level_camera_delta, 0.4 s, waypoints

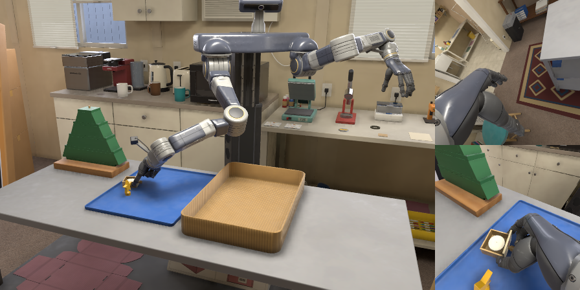R -311 599 1369, -56 83 2, 4 0 100, 30, tips 15 15 124, 14 78 125, 6 44 68, -10 40 60, -21 40 54. L 736 293 1588, 0 100 0, -32 0 95, 96, tips 15 12 123, 21 -106 124, 4 -106 125, -13 -107 122, -28 -104 102. Base. Camera 629, 0 32 95, 100 0 0

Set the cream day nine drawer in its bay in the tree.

R498449513500497502485t503535490i505466490m500500497r500501497l500501498 L500500500500500500500 B500500500
